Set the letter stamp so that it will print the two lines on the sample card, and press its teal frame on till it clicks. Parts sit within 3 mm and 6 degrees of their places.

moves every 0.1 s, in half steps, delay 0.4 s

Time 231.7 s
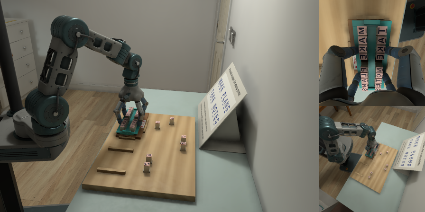C526 R473646515500600500437500577098t500440657i559500657m500557657r442500657e429545471

R501528502i504500501m500508501
Rr493500501
Ri505500501m500509501r492500501
Rt500499501m500510501r491500501
R500520500m500511501
R500512500i506500501r490500501
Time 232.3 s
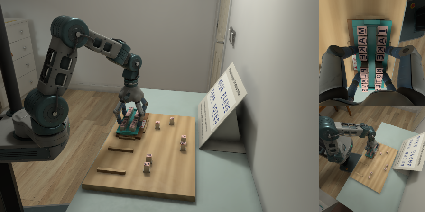C526 R473646515500600500437500577099t500439657i559500657m500558657r442500657e429545472

R500502500500498500500i506500501m500511501r491500500
R500496500t500493500i510500500m500516500r488500499
R501494502t500479499i521500499m500524498r482500499
Rt500480499i517500499m500515499r486500500
Rt500487499i510500499m500507499r492500500
Rt500497500i503500500m500499500
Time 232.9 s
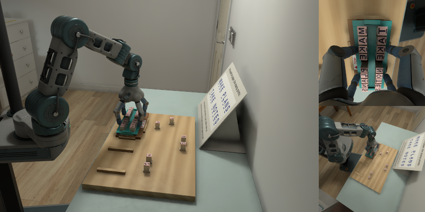C526 R473646515500600500436500577112t500437658i565500658m500569658r432500658e428545471

hold
R499502498
R499510498
R500516500
R501518502i499500500
R500512500
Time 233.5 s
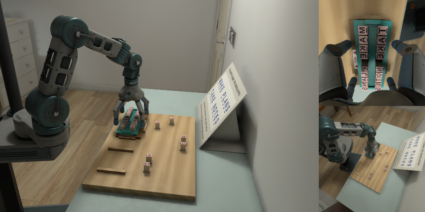C526 R474646515500600500436500577144t500419657i582500657m500582657r418500657e428545471

R500506500
R500502500
hold
hold
Rt500505500i495500500m500494500r505500500
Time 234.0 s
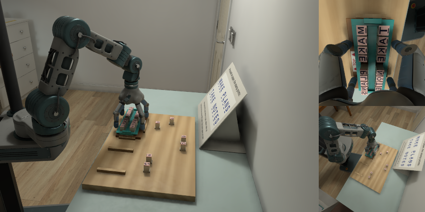C526 R474649515500600500436500577144t500419657i581500657m500582657r418500657e429546472

hold
Rt500505500i495500500m500494500r505500500
Rt500505500i500500501m500493500r505500500
Rt500505500i501500500m500493500r501500500
Rt500501501i496500501m500497501r503500501
Rt500504501i489500501m500492502r508500502
Rt500505501i488500501m500490502r511500502
Ri490500501r510500501
R500498500
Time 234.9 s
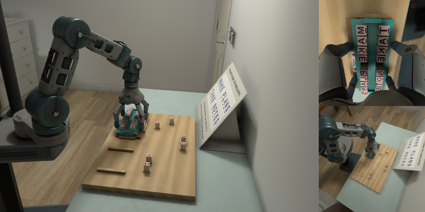C526 R474649515500600500436500577129t500426658i576500658m500574658r424500658e429546472

R500496500r509500501
R500496500
R500496500
hold
R500496500
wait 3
R500500500
R500502500t500504501i494500501m500493501r507500501
R500502500t500501500i498500500m500498500r502500500
Rt500499500i501500500m500501500r499500500
Rt500497500i503500500m500503500r497500500
Rt500496500i503500500m500503500r497500500
